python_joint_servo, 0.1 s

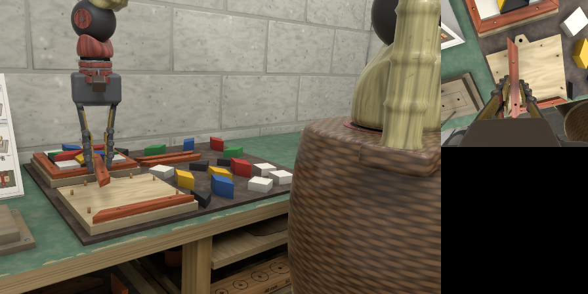R joints -30 22 34 88 -1 34 54, 550 283 966, 0 0 -100, -40 -92 0, 21. Torso joints 343. Base. Camera -138 673 1186, 65 -73 -23, -74 -67 5
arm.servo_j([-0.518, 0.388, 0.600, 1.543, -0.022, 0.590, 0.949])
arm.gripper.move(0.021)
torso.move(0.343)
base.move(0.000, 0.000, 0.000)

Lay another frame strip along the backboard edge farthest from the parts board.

arm.servo_j([-0.585, 0.416, 0.593, 1.514, -0.008, 0.596, 0.838])
arm.gripper.move(0.012)
